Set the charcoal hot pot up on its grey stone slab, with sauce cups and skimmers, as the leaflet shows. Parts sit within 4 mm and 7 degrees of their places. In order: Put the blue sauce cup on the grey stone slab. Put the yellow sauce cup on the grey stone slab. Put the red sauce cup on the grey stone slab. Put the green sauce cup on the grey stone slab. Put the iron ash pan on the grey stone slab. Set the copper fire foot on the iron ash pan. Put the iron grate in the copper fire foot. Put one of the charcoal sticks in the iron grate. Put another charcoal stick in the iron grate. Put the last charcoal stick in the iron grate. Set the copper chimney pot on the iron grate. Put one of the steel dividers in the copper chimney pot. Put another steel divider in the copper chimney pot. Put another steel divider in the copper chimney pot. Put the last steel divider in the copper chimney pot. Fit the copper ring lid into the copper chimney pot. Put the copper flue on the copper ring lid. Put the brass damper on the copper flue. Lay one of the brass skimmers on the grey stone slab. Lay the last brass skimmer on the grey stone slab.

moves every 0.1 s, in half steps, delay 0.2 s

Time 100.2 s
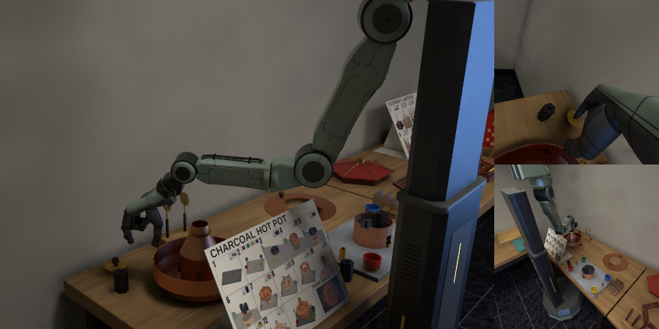C520 R420690596500600502401499515032t519521649i520592651m508552589r487548579e538622589

R459522457
R470514467498498501500
R485506481
hold
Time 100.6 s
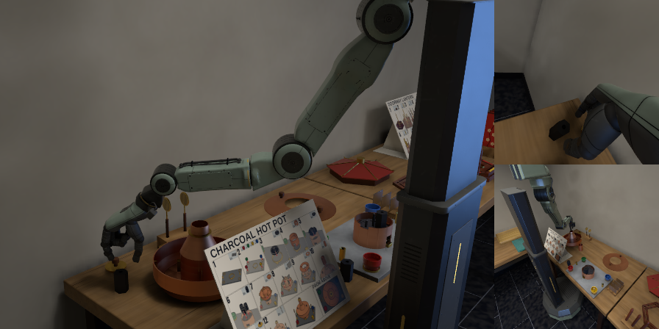C520 R413694588501600500401501513032t519521649i520592651m508552589r487548579e527616587

hold
hold
hold
R498522501500506500500t501502500i500497500
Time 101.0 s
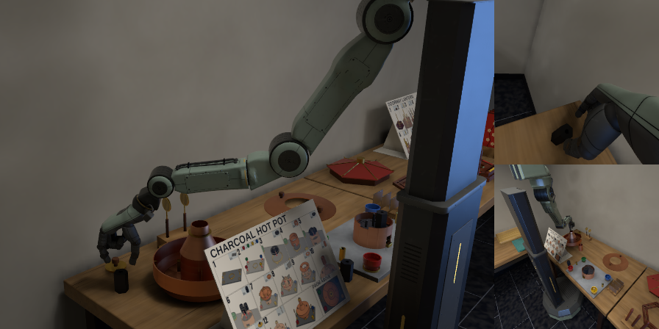C520 R412694588500600500401500512032t519521649i520592651m508552589r487548579e526616587

R499544503500512500500t500505500i500493500
R499550503500514500500t500505500
R498544501500514500500t500505500i500493500
R502532499t500504500i500492500
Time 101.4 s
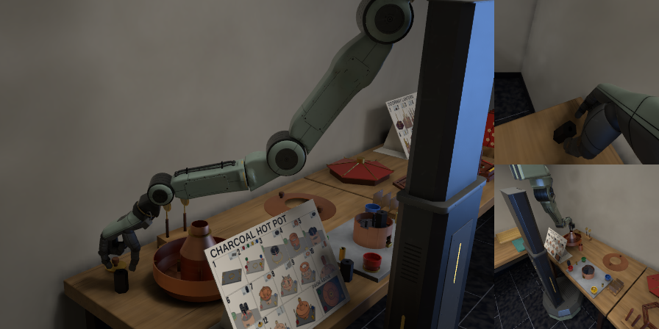C520 R412702588500600500402500519026t519524649i520587651m508552589r487548579e523613586

R502518499t500504500i500492500
R502508499t500504500i501492500
R500502500t500505500i501492500
Rt500502500i501495499
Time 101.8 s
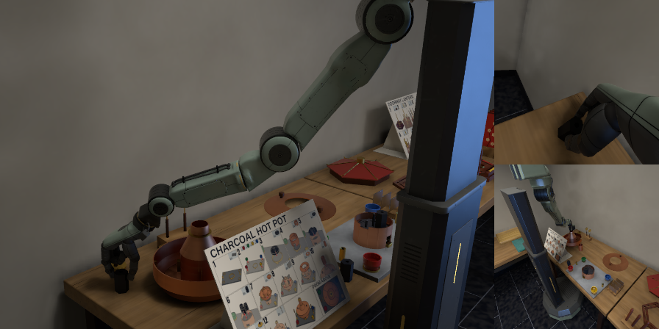C520 R412707588500600500403500523018t519528649i520579651m508552589r487548579e520611586

Rt500506499i501492498m500500499r500501499
Rt501510497i502489496m500500496r500500496
Rt501512497i501489496
Ri501489497m500500496r500500496
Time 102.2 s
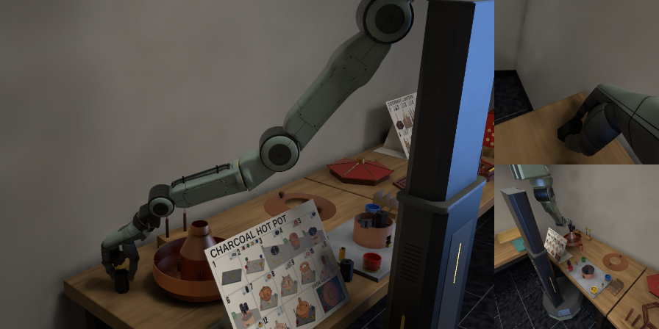C520 R412707588500600500403500523017t519528649i521577651m508552588r486549578e520611586

Rt501511498m500500496r500500497
R500494500m500500496r500500497
R500474500m500500496r500501497
R501450502m500500496r500501497
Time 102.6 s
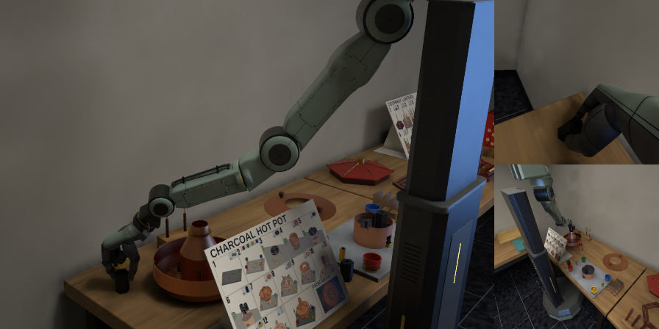C520 R412707588500600500403500523017t519529649i521577650m508553583r487548573e520612586

R509432506500498500500
R515426512500494500500m500500497r500501497
R524428518500494500500m500500497
R538432528499496498500
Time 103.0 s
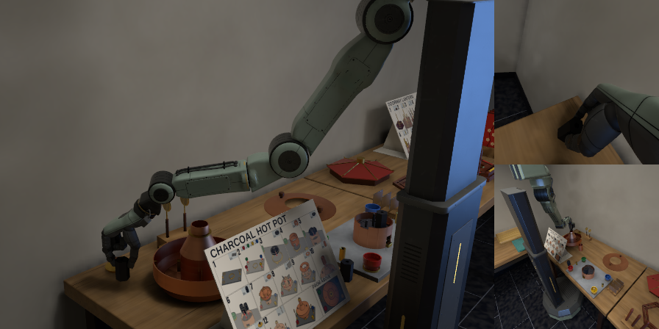C520 R415691590500600500402500520017t519529649i521577650m508553579r486550570e529617586

R549438537499494498500m500501498r500502498
R565450550499494498500
R584464564499494498500
R594480572499492498500
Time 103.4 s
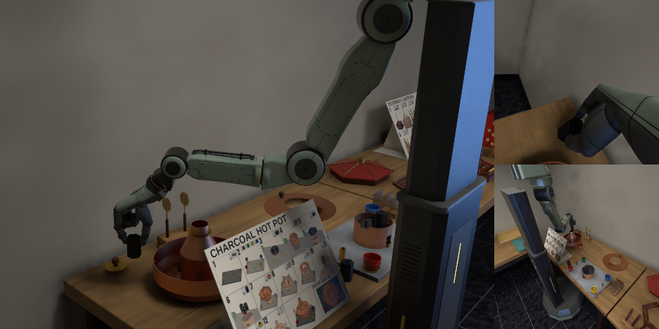C520 R425680597499600500401500517017t519529649i521577650m508554576r486552567e541623589

R596492575502492499500
R594498579501492497500
R592502583501494497500
R586502589499494498500
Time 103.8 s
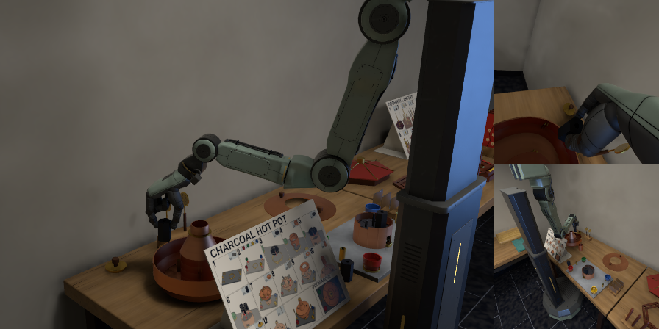C520 R446676613499600500401499511017t519529649i521577650m508554576r486552567e559628591

R582502594499492498500
R574502600501492497500
R568502604501494497500
R563502607501494497500
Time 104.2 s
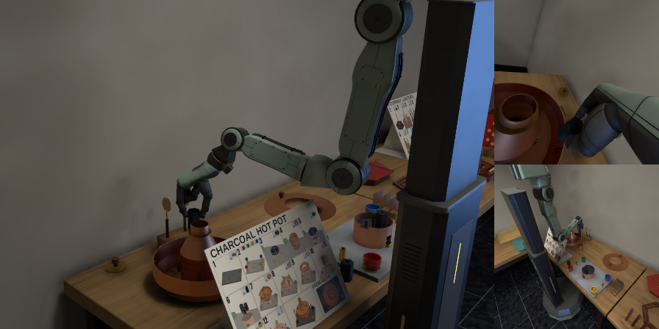C520 R464677633499600499400499505017t519529649i521577650m508554576r486552567e568629592

R559502610502492499500
R555500610502492499500
R550500606501494497500
R542500595501496497500
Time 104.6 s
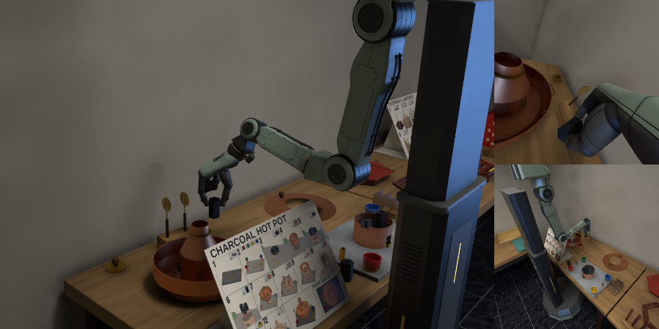C520 R477677656499600499400499500017t519529649i521577650m508554576r486552567e566628599

R535500580502496499500
R528500563502496499500
R522500548
R515500529
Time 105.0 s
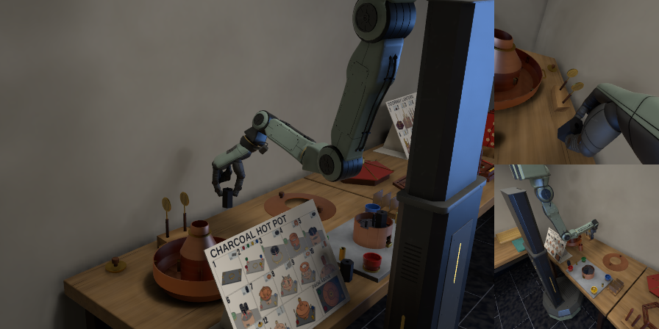C520 R485677674500600499400500496017t519529649i521577650m508554576r486552567e563626609

hold
R500498500
hold
hold
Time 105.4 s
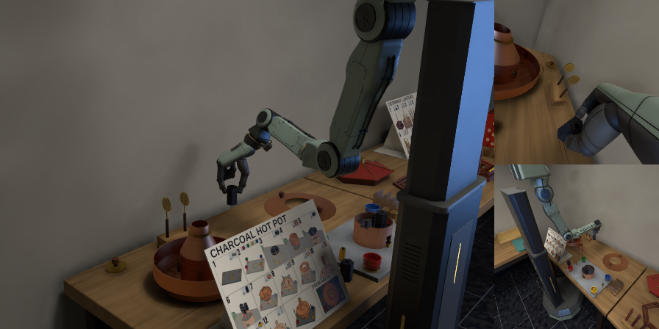C520 R487677677500600500400500496017t519529649i521577650m508554576r486552567e563625611

hold
B499500499
B493500495
R500498500500498500500 B484500488
Rt502511498i501490497 B473500480
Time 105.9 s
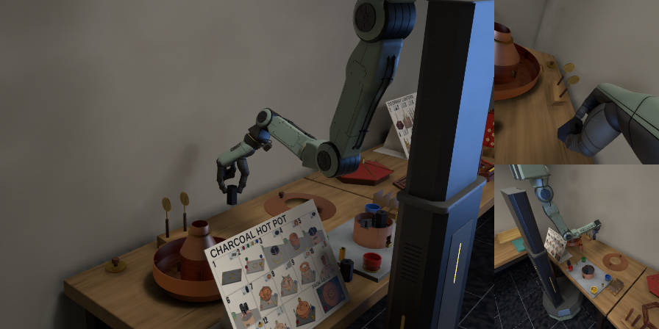C520 R488677677500600500400500496017t519529649i521577650m508554576r486552567e564625610

B464501474
B456501468
R504498499 B450502464
B445502460
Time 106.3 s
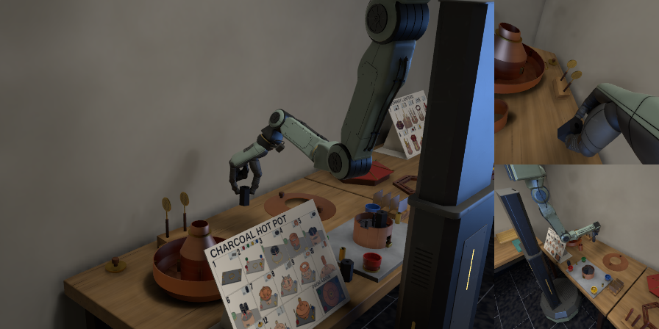C520 R504677676500600500400500502017t520529649i521577650m508554576r486552567e577625603

B443502459
B442502459
R501498499500502500500 B443502459
B446502461
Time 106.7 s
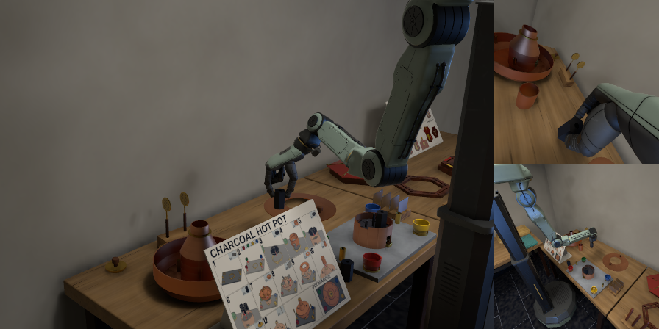C520 R535677669500600500401500514017t520529649i521577650m508554576r486552567e599625587

R497500500 B450502464
B457501469
B465501476
B474501481
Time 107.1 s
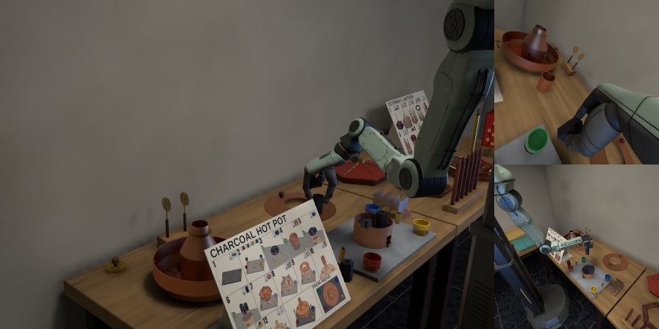C520 R564677658500600500404500527017t520529649i521577650m508554576r486552567e616625571

B484501488
R496502502
hold
hold
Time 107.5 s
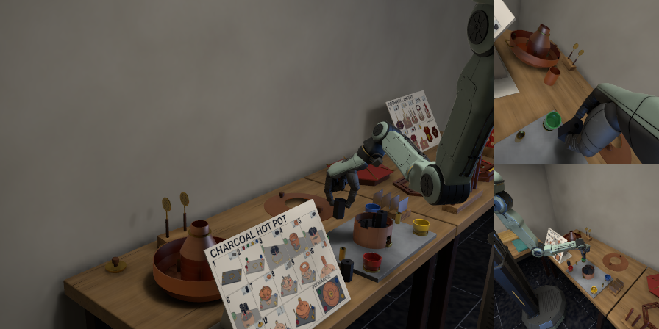C520 R575676653500600500405500531017t520529649i521577650m508554576r486552567e622625564

hold
R502498497500498500500
hold
hold
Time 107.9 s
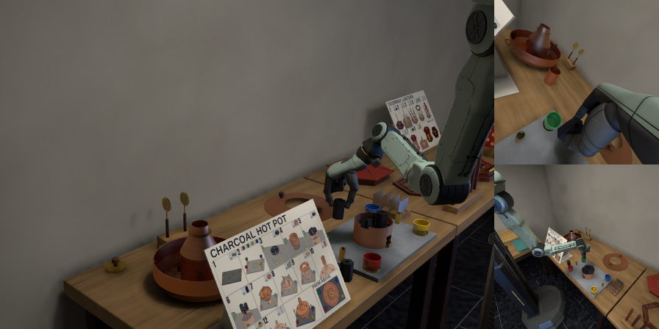C520 R574677653500600499405500531017t520529649i521577650m508554576r486552567e622625565

hold
R521496515500498500500
R546488528500496500500
R570482540500496500500
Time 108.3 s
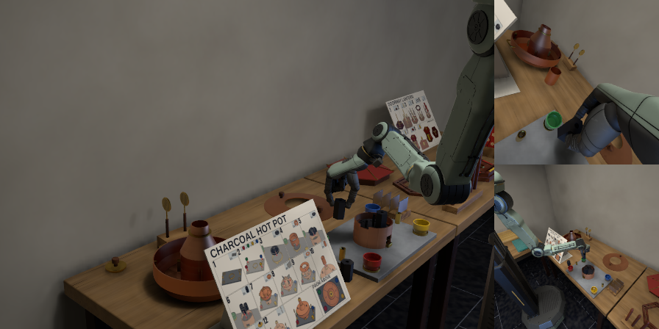C520 R575677653500600499405500530017t520529649i521577650m508554576r486552567e622625566

R586482549500494500500
R592480554500492500500
R591482555498494499500
R581490548498494499500
